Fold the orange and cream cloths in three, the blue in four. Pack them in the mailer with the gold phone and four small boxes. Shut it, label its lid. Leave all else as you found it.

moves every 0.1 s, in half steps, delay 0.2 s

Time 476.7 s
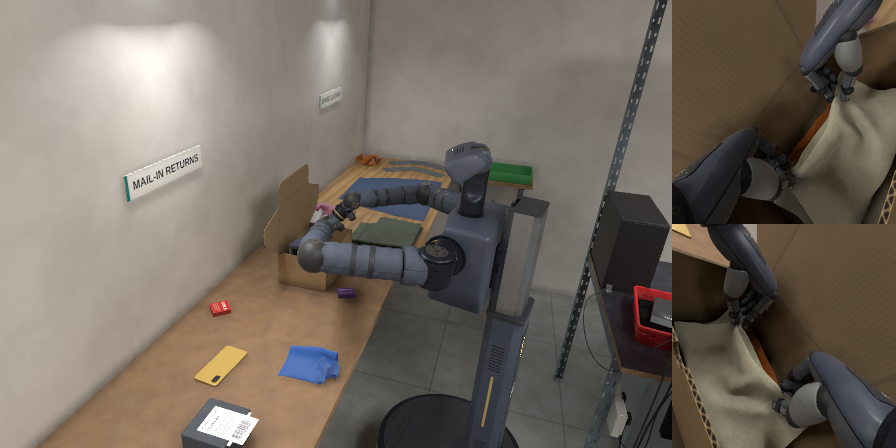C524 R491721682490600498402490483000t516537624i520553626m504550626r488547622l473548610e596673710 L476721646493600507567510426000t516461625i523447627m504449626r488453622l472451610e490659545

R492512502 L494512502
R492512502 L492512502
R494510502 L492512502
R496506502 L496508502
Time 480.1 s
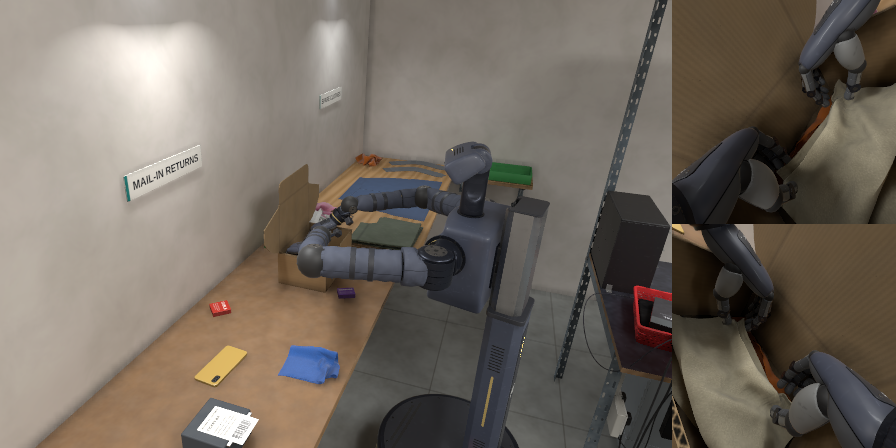C524 R488724683486599498402486484024t515527624i521566626m504566625r487566622l473569609e595676709 L474724647491599511566514426025t515473624i521434625m504433625r488433622l473431609e490663544

R498484502498500506500 L500482498504498504500
R498484500498498506500 L500484500506500504500
R498480500498498506500t500499500i500501500m500501500r500502500l500501500 L500480500t500501500i500499500r500499500l500499500
R504468502 L504468498502498502500
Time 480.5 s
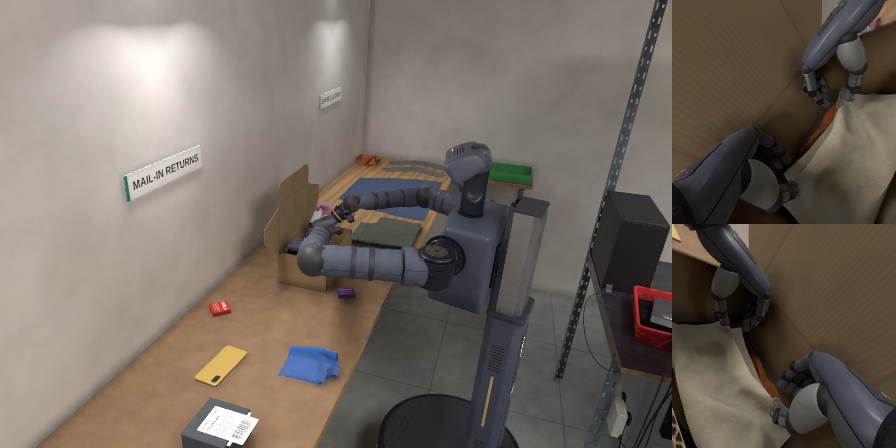C524 R488720683481598497403481483024t515527624i521566626m504566625r487566622l473569609e597675710 L474720647487598514565519427025t515473624i521434625m504433625r488433622l473431609e490661542

R510452502500502500500t500498500i500502500m500502500r500502500l500502500 L508452496500498500500t500502500i500498500m500499500r500498500l500498500
R512444502502502498500t500499500 L510444496498498498500
R510442500502502496500t500498500i500502500m500502500r500502500l500502500e502464504 L508442496496496498500t500502500i500498500m500498500r500498500l500498500e504460502
R510444500500502496500 L510444498
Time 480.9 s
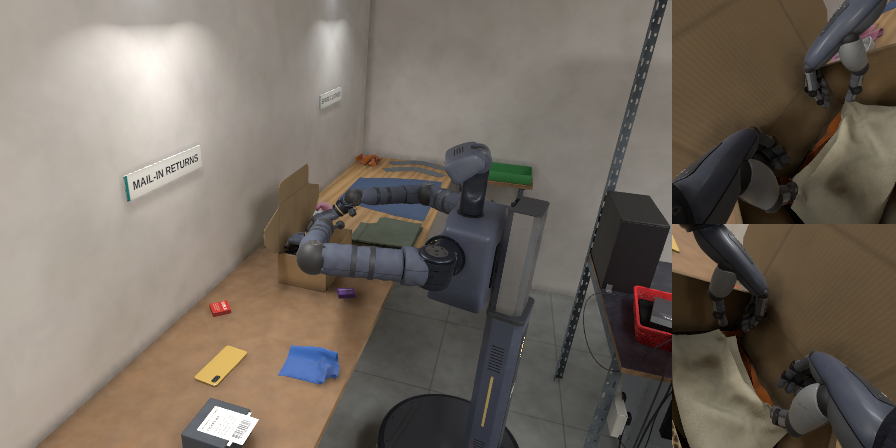C524 R489713683480598496403480484027t515526624i521568626m504568625r487568622l473570609e599673711 L475713646487598515566520428027t515474624i521432625m504433625r488432622l473430609e490659541

R512444502500502496500 L510446496498498498500
R522446508500500496500 L514446488496496496500
R532446513502500494500 L518444480496494494500
R538446517502500494500 L520444478496496494500
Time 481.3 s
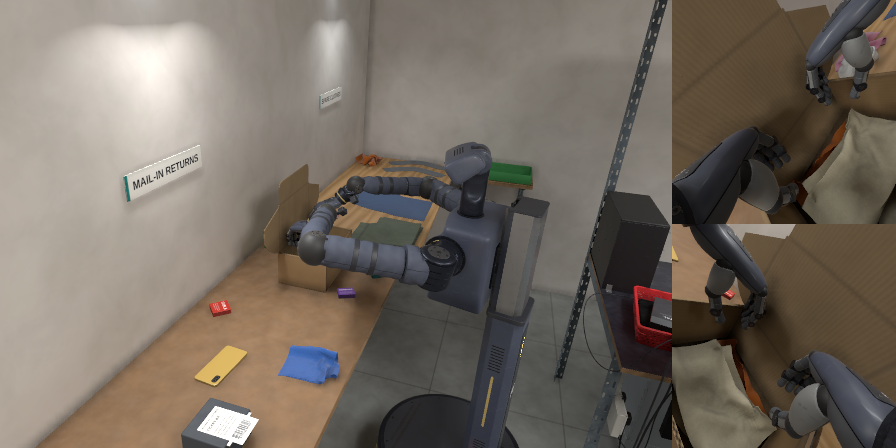C524 R492699684483599497403483485030t515524624i521569626m504569626r487570622l472572609e600665712 L477699645489599512569517429030t515475624i521431625m504431625r488430622l473428609e491650541

R538446517500500494500 L522446478496496496500e508464488
R536446517500500494500 L520446480496496496500e510460490
R534450517502500494500 L518450480494496496500e508468492
R522468510 L512470486
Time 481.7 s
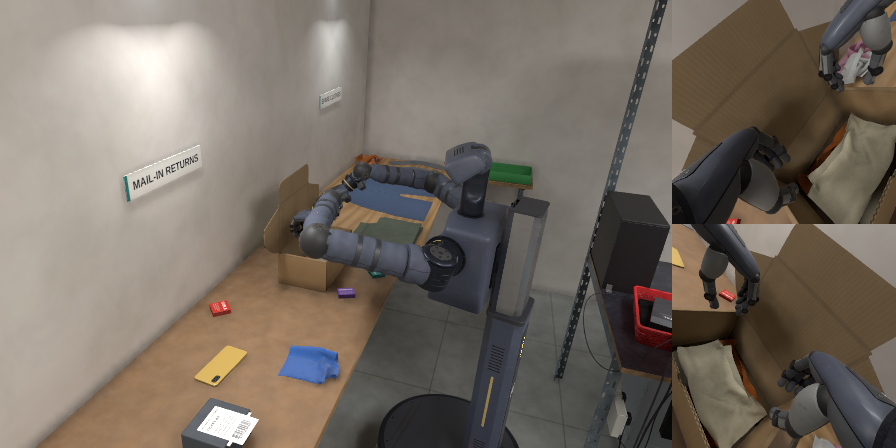C524 R501688688487599498402487485030t515524624i521569626m504569626r487570622l472572609e606660714 L482687640492599509572512431030t515476624i521431625m504431625r488430622l473428609e493642538

R508488502500500498500
L498500500
hold
hold
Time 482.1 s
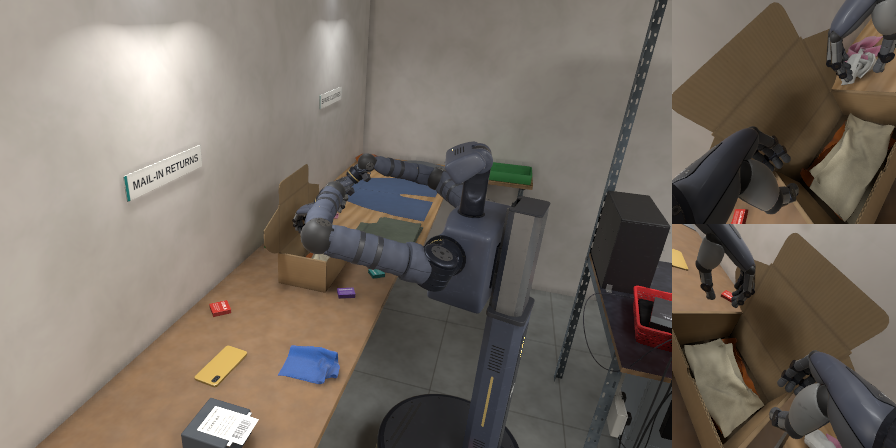C524 R504683689489599498402489485030t515524624i521569626m504569626r487570622l472572609e607658715 L483684638492599507572510432030t515476624i521431625m504431625r488430622l473428609e493640537

hold
L502498500
hold
hold
